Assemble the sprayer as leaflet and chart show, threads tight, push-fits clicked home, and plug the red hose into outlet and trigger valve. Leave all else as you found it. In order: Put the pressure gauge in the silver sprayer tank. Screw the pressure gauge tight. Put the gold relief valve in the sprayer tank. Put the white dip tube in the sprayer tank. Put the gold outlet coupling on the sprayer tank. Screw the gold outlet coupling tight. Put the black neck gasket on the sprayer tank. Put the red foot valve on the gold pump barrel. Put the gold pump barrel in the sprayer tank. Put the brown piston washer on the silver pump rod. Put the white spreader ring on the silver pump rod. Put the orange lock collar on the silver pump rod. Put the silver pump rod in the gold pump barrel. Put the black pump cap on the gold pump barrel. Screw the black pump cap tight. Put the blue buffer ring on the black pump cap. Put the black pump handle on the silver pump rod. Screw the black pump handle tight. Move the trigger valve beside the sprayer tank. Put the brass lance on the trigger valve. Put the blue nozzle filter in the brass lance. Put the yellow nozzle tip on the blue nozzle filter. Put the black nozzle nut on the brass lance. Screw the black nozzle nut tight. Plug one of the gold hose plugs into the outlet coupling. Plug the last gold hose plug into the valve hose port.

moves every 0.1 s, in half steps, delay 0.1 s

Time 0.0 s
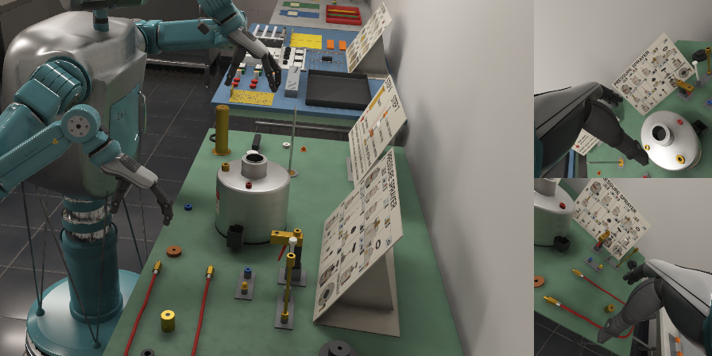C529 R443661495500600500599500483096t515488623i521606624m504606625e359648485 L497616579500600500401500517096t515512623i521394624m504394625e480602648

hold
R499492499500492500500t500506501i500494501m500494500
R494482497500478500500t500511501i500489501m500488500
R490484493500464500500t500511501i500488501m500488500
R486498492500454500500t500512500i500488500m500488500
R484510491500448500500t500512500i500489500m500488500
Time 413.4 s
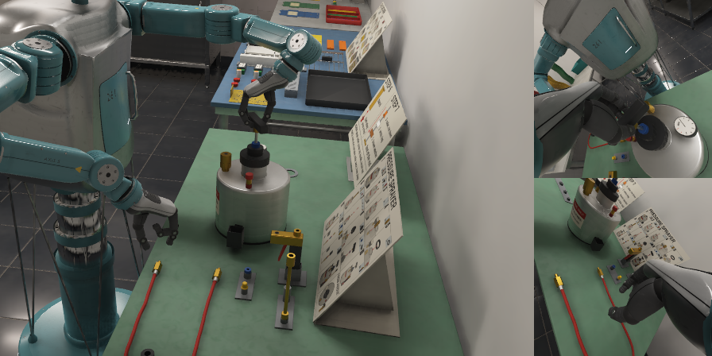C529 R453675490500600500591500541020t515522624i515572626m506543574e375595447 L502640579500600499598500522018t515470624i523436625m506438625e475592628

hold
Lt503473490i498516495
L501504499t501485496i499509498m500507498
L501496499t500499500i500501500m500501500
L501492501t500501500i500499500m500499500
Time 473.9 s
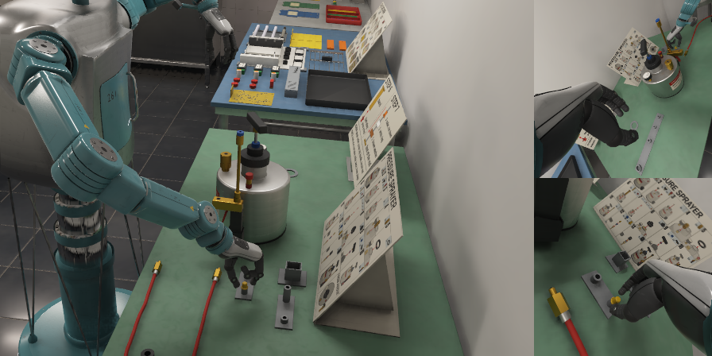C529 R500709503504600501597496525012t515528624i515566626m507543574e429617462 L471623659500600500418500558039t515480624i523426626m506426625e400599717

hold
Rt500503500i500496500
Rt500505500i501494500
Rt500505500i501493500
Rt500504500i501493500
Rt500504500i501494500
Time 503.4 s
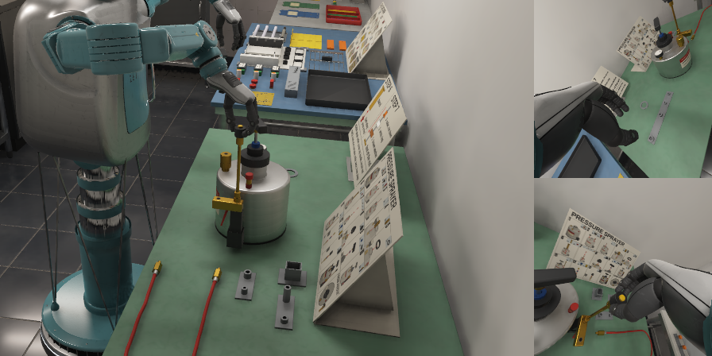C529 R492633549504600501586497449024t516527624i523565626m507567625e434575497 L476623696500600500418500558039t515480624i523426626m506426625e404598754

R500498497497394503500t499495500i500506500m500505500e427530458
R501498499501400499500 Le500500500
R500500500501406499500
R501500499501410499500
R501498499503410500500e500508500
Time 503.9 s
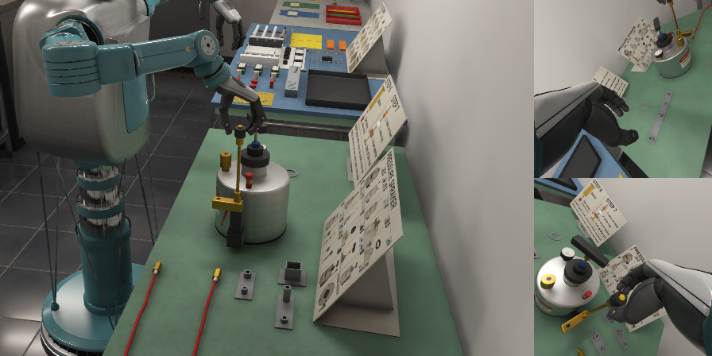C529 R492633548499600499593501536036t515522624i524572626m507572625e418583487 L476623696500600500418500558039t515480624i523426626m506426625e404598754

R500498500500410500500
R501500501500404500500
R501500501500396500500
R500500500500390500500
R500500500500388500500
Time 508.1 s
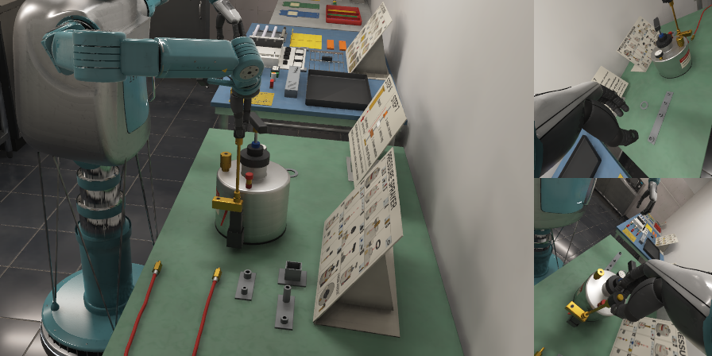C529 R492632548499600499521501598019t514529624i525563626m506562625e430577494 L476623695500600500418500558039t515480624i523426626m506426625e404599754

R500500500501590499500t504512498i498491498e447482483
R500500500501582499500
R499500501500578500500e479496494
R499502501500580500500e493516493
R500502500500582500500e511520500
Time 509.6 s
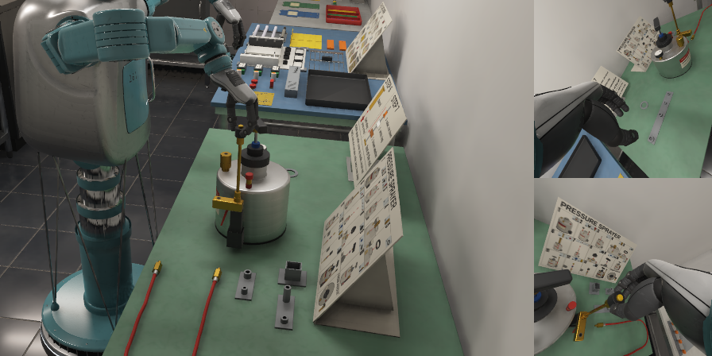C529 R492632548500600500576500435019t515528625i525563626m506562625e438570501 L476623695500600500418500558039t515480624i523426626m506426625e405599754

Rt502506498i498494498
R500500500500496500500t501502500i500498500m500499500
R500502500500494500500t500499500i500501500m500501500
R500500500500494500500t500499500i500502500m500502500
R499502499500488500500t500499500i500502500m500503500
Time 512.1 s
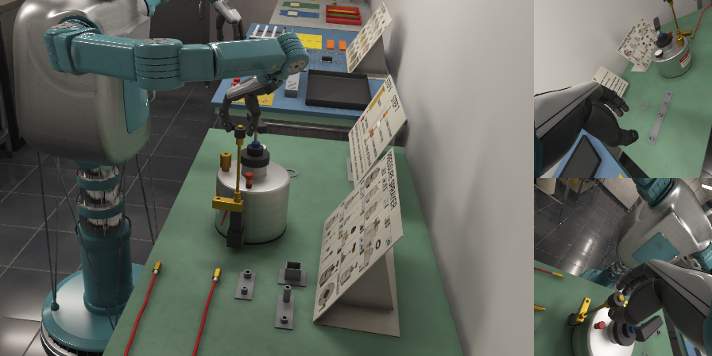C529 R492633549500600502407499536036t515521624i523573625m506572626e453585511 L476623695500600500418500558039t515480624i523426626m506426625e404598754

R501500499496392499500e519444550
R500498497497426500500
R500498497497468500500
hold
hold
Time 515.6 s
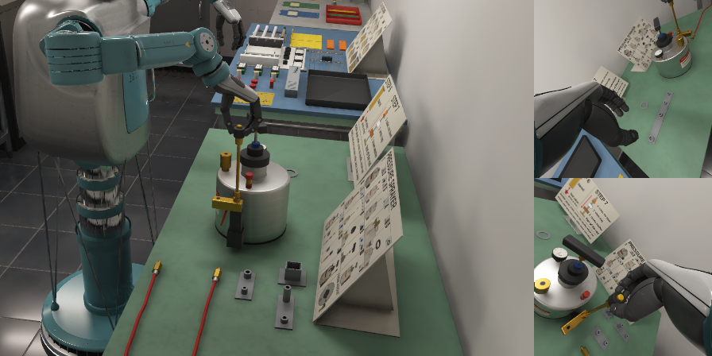C529 R492633548499600500600501508020t515528624i523564625m506562625e420578489 L476623695500600500418500558039t515480624i523426626m506426625e405599754

R501500501499612499500
R501500501499602499500
R501500501499562499500
R500500500499524501500
Rt501509498m500495498
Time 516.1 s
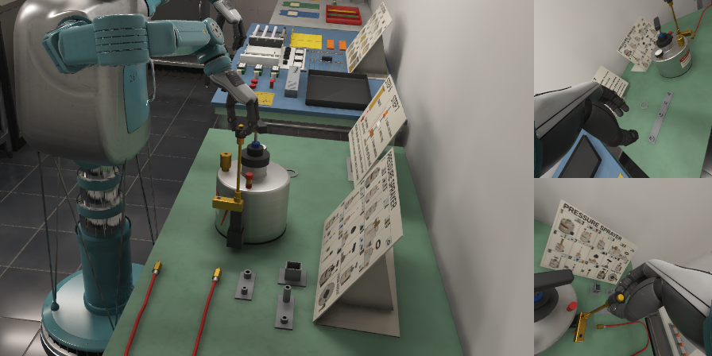C529 R492633548501600500577499436020t515528624i523564625m506562626e438572501 L476623696500600500418500558039t515480624i523426626m506426625e405599754

Rt500507498i500496499m500496498
hold
R500500500500498500500t500505499i500497499m500497499
R500500500500494500500t500502500i499499500m500499500
R500500500500492500500t501500500i499501500m500501500
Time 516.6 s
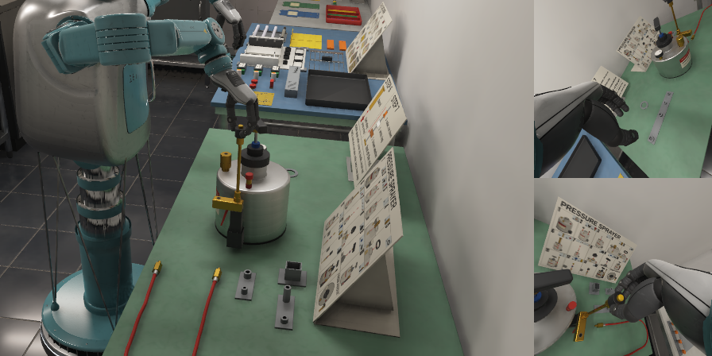C529 R492633548500600500577500436020t515527624i524563625m506562625e438572501 L476623696500600500418500558039t515480624i523426626m506426625e405599754

Rt500499500i500502500m500502500
R500500500500488500500t500499500i500502500m500502500e488496492
R500500500500454500500t500498500i500503500m500503500
R499500499501420501500t500494500i500506500m500509500
R497502497501400501500i500506500m500509500
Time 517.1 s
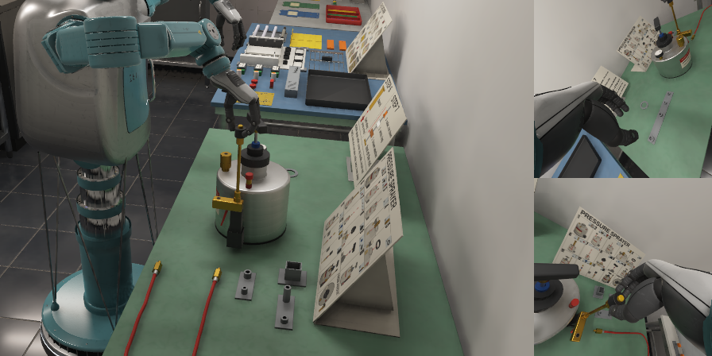C529 R492633549500600500590500457026t515525625i523567625m506565626e434572498 L476623696500600500418500558039t515480624i523426626m506426625e404598754

R499502499500396500500t500497500m500506500e424532456
R500500500501402499500
R501498501501408499500
R501498499501410499500
R501500499500412500500
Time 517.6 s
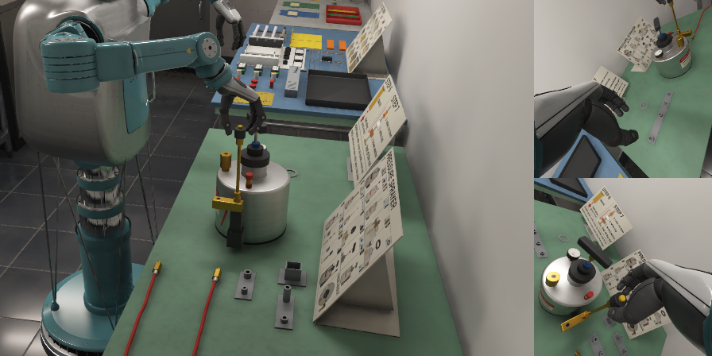C529 R492633548500600499590501544037t515521625i524572625m506573626e418580488 L476623696500600500418500558039t515480624i523426626m506426625e405599754

R501500499500414500500
R501500501500408500500e537524510 Le499500499
R500500500500398500500
R500502500501392501500
R500500500500390500500
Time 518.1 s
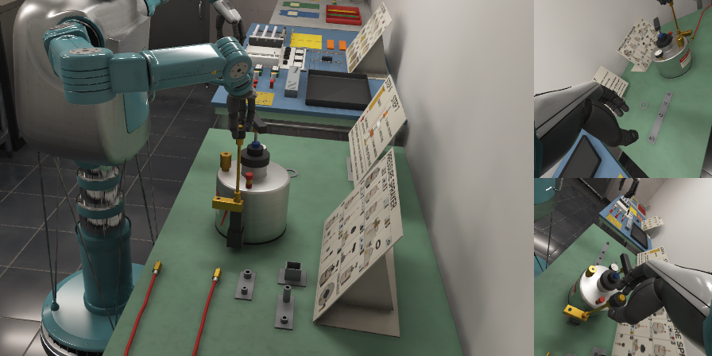C529 R492633548500600499525501597037t515521625i524572625m506573626e425585490 L476623695500600500418500558039t515480624i523426626m506426625e405599754

R499500501500388500500
R499500501500388500500e587498562
R501500501497388500500e580486570
R501500499497388500500
R500500500497388500500e562490569
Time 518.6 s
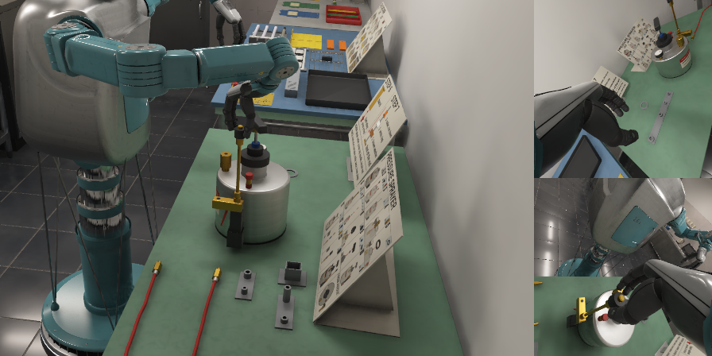C529 R492633548500600501430499571037t515521625i524572625m506573626e446586504 L476623695500600500418500558039t515480624i523426626m506426625e405599754

R500500500497388500500e546468565
R501500499496388499500e533442561 Le501500499
R501498499497392497500e521442550
R499498499497426500500
R499498499497470500500
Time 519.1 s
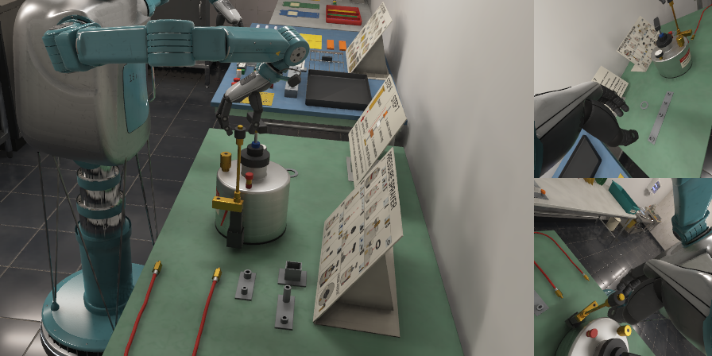C529 R492633549500600501402500481037t515521625i524572625m506573626e457577520 L476623696500600500418500558039t515480624i523426626m506426625e405599754

hold
R501500499
Rt500504500i500498500m500498500
R500500500500504500500t500507500i500495500m500494500
R500500500500506500500
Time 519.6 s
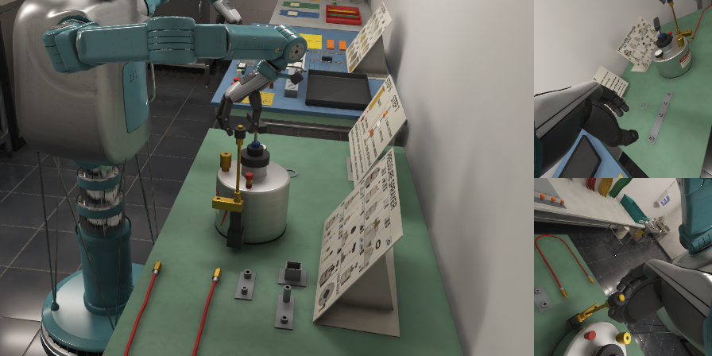C529 R492633548500600500403500475034t515523625i524571625m506572626e458576521 L476623696500600500418500558039t515480624i523426626m506426625e405599754

R500500500500506500500t500506500i500495500m501494500
R500500500500504500500t500505500i500495500m501494500
R500500500500504500500t500505500i500495500m500494500
Rt500501500i500499500m500499500
R500502500500502500500t500505498i500499499m500498498
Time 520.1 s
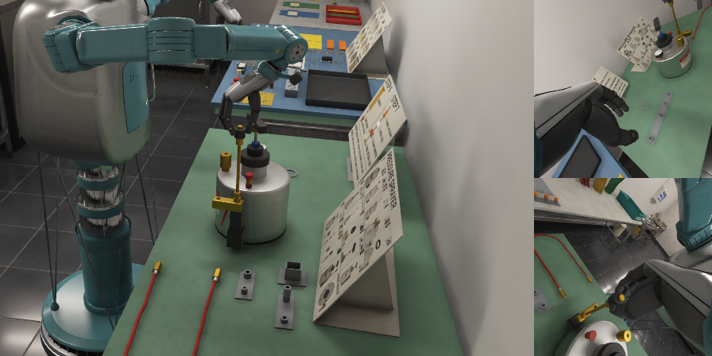C529 R492633548500600500402500479021t515528625i524565626m507564626e457576521 L476623696500600500418500558039t515480624i523426626m506426625e405599754

R500502500500504500500t501510497i500497499m500497498
R500500500500534500500t501512497i499495499m499495498e494496492
R500500500500570500500i499495499
R500500497500594500500i499494498m500494498e478504462
R499500499500604500500
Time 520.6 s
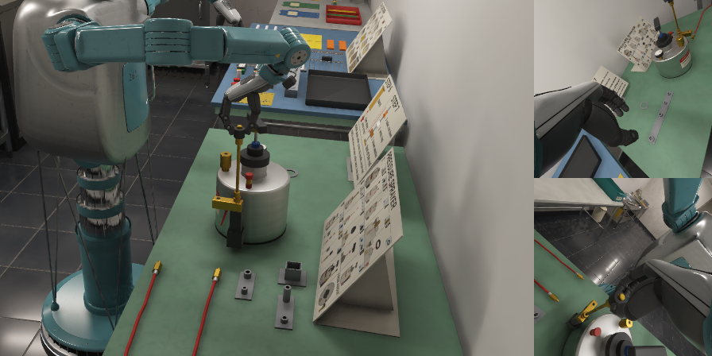C529 R492633548500600500401500514020t515530624i524565626m506564625e456577519 L476623696500600500418500558039t515480624i523426626m506426625e404598754

R500500500500610500500e453500439 Le501502501
R500500500501610499500
R500500500501610499500e428500430
R499500499501610499500
R499500499501612499500e415494439
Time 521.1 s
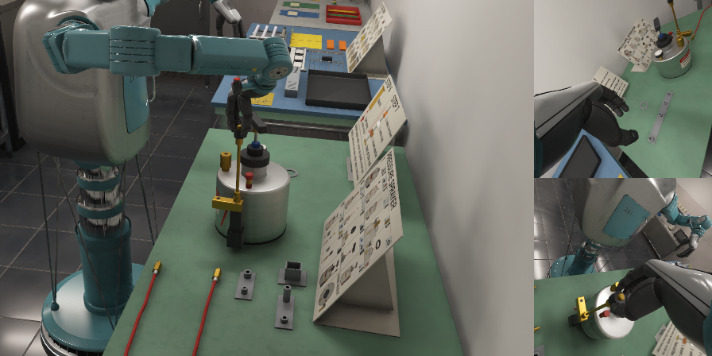C529 R492633548500600499459501591020t515529625i524564625m507563625e443577503 L476623695500600500418500558039t515480624i523426626m506426625e404599754

R499500501501610499500e412502445
R499500501501606499500
R500500500501600499500
R500500500501592499500
R499500501501584499500
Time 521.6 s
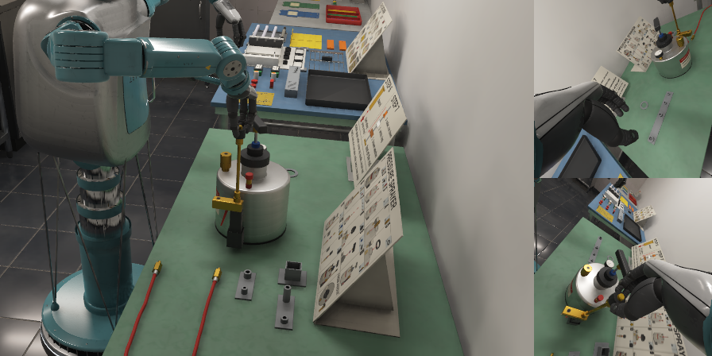C529 R492633548500600499553501585020t515529625i524564625m507563625e423577490 L476623695500600500418500558039t515480624i523426626m506426625e405599754

R499500501501578499500
R499502501500578500500e491506495
R500502503500582500500e508518497
R501500501501588499500e527522503
R503500500500598500500
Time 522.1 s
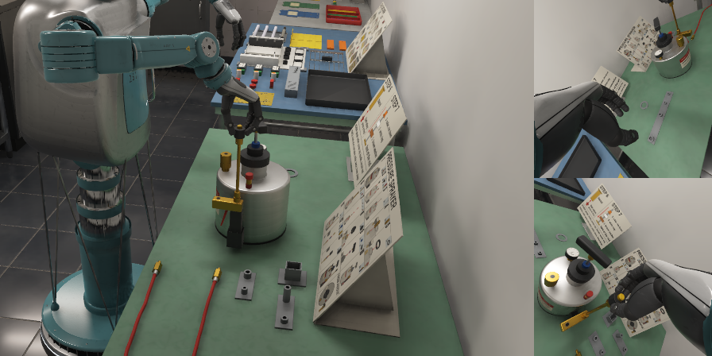C529 R492633548500600499596500526020t515529625i524564625m507563625e418577489 L476623695500600500418500558039t515480624i523426626m506426625e405599754

R503500500500606500500
R501500501500610500500
R501500501499604499500
R500500500499568499500
hold
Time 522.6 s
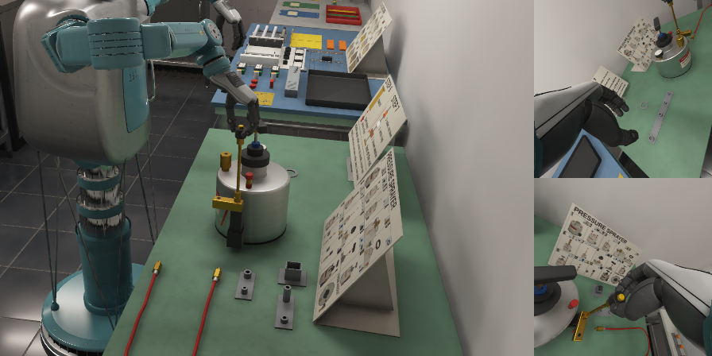C529 R492633548501600500580500439020t515529625i524564625m507563625e436573499 L476623696500600500418500558039t515480624i523426626m506426625e404598754

Rt502511497
R499500499499500501500
hold
Rt502508498i499497500m499496499
R500500500500496500500t500503500i500499500m500499500
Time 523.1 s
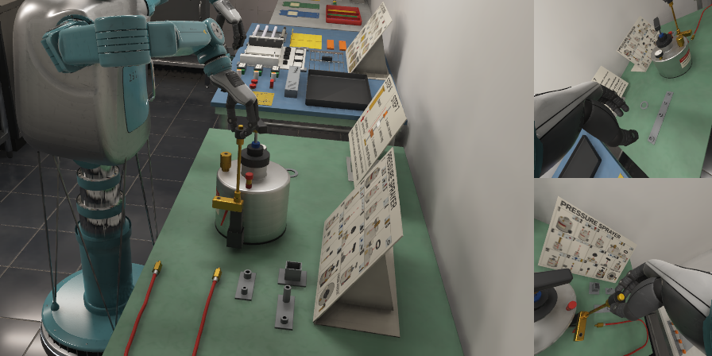C529 R492633548500600500576500435020t515530625i524564625m507563625e438572501 L476623696500600500418500558039t515480624i523426626m506426625e404598754

R500500500500492500500t500499500i500500499m500501500
Rt499499500i500501500
R500500500500490500500t500498500i500502500m500502500
R500500500500458500500t500498500i500503500m500503500e465506476
R500502500501422501500t500494500i500505500m500507500
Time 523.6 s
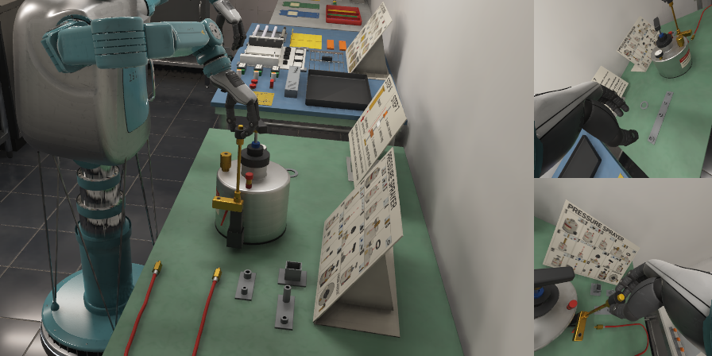C529 R492633548500600500582500443024t515527625i524567625m507566626e437573500 L476623696500600500418500558039t515480624i523426626m506426625e404598754

R499500499500402500500t500494500i500505500
R499500499500394500500
R500500500500400500500e441530469
R503498500501408499500
R501498499503412500500
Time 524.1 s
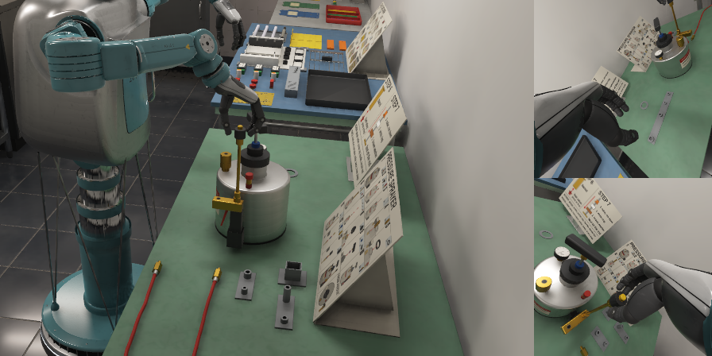C529 R492633548499600499596501527036t515521625i524572625m507572626e420580489 L476623695500600500418500558039t515480624i523426626m506426625e404598754

R500500500503412500500
R501500499500410500500
R501500499499404499500e539522512 Le501500499
R500500500500398500500
R499500501501394501500
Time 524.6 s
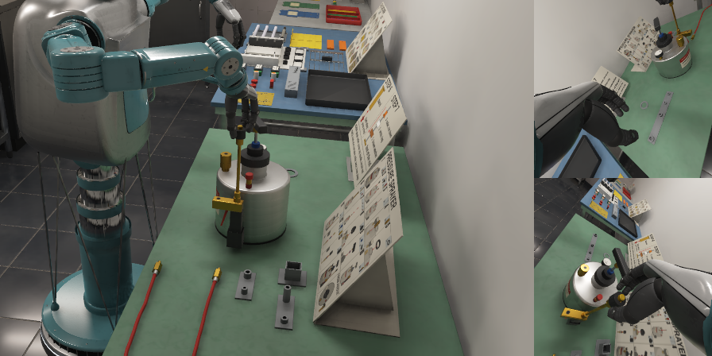C529 R492633548500600499543501590036t515521625i524572625m507572626e422585488 L476623696500600500418500558039t515480624i523426626m506426625e404598754

R500500503500392500500
R500500503500390500500
R500500500500390500500e585498561
R500500500497390500500e581488568
R500502500497390500500
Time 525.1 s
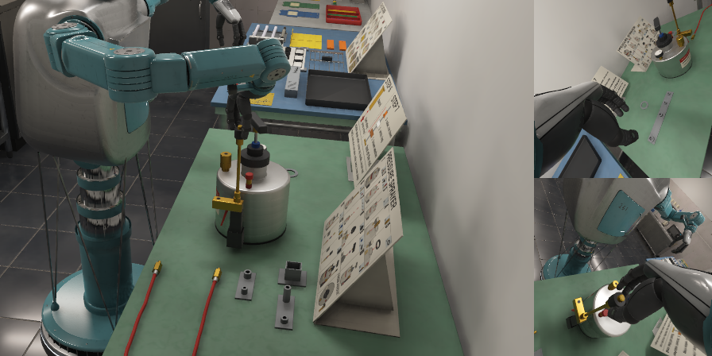C529 R492633548500600501448499585036t515521625i524572625m507572626e442587500 L476623695500600500418500558039t515480624i523426626m506426625e404598754

R500502500497390500500e560488567
R500500500497390500500e547462566
R501498499496388499500e537442565
R500498497496394499500e523446552
R500498497497430500500
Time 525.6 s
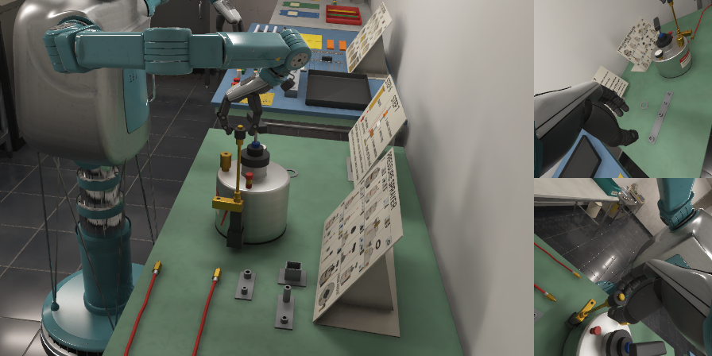C529 R492633548500600501400500501036t515521625i524572625m507572626e456580517 L476623696500600500418500558039t515480624i523426626m506426625e405598754

hold
hold
R500502500499500499500
hold
hold
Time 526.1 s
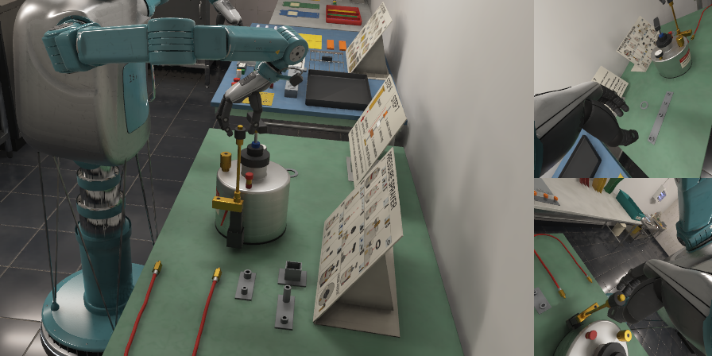C529 R492633548500600500402500480036t515521625i524572625m507572626e457577521 L476623695500600500418500558039t515480624i523426626m506426625e404598754

R500500500500504500500t500505499i500498500m500497499
R500500500500508500500t500508499i500495500m500494499
Rm500495500
R500500500500504500500t500504500i500495500m500496500
Rt500503500i500495500m500496500
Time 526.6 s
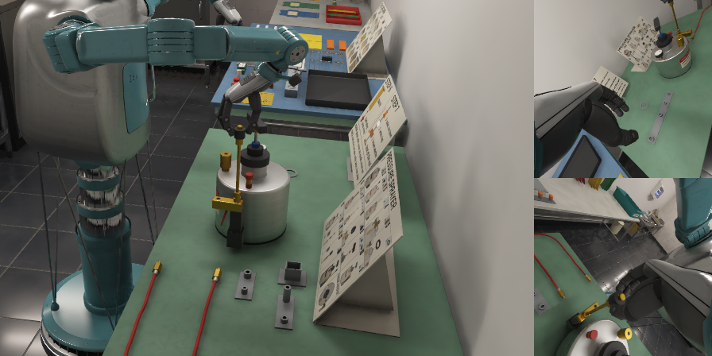C529 R492633548500600500401500483025t515528624i524568625m507567625e457577521 L476623695500600500418500558039t515480624i523426626m506426625e404598754

R500500500500510500500t500500501i500495500m500495500
R500500500500542500500t500498500i499500500m500495500e493500487
R500500497500576500500t500505498i499498499m500499499
R500500497500598500500t501516496i499495498m499497498e472502457
R500500500501608499500t502524493i499490497m499493497
